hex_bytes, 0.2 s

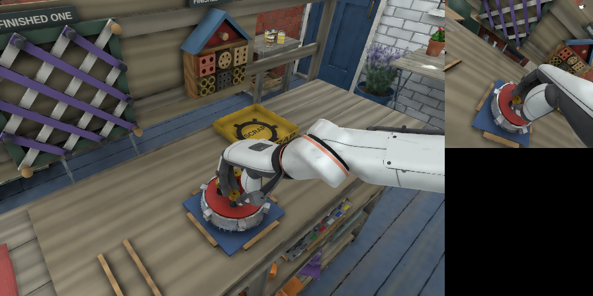R 46 491 435, -9 99 11, -57 -14 81, 15, tips 20 49 176, 34 86 178, 9 84 178, -14 61 80, -31 60 72. Base. Camera 614, 2 63 78, 100 -3 0

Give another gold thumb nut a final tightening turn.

8097FC8007FC7BF9BDFFB800800800800800800800800800800800800800800800800800800
